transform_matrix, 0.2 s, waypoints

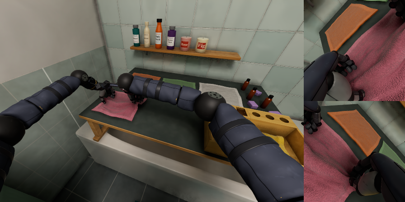R 649 69 44, 2 -1 -100, 98 -17 2, 0, tips 16 46 121, 20 62 126, 5 59 125, -12 54 122, -28 55 109. L 723 240 16, 2 0 -100, -83 56 -1, 51, tips 15 -14 124, 21 -80 125, 4 -81 125, -13 -77 122, -28 -79 109. Base. Head -3 39. Camera 135 -4 464, 78 -4 -63, -5 -100 0
right matrix: 0.174 0.985 0.019 0.649 0.985 -0.174 -0.015 0.069 -0.011 0.021 -1.000 0.044; gripper: 0.000; thumb: 0.016 0.046 0.121; index: 0.020 0.062 0.126; middle: 0.005 0.059 0.125; ring: -0.012 0.054 0.122; little: -0.028 0.055 0.109
left matrix: -0.562 -0.827 0.016 0.723 -0.827 0.562 0.003 0.240 -0.011 -0.012 -1.000 0.016; gripper: 0.051; thumb: 0.015 -0.014 0.124; index: 0.021 -0.080 0.125; middle: 0.004 -0.081 0.125; ring: -0.013 -0.077 0.122; little: -0.028 -0.079 0.109
base: 0.000 0.000 0.000
head: -0.051 0.679

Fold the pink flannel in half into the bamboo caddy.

right matrix: 0.175 0.984 0.018 0.650 0.985 -0.174 -0.015 0.069 -0.012 0.021 -1.000 0.043; thumb: 0.019 0.067 0.110; index: 0.020 0.042 0.118; middle: 0.005 0.051 0.122; little: -0.028 0.056 0.109
left matrix: -0.562 -0.827 0.011 0.723 -0.827 0.562 0.004 0.240 -0.009 -0.007 -1.000 0.011; gripper: 0.028; thumb: 0.016 -0.031 0.122; index: 0.021 -0.071 0.124; middle: 0.004 -0.076 0.124; ring: -0.013 -0.074 0.122; little: -0.028 -0.076 0.109
head: -0.049 0.679
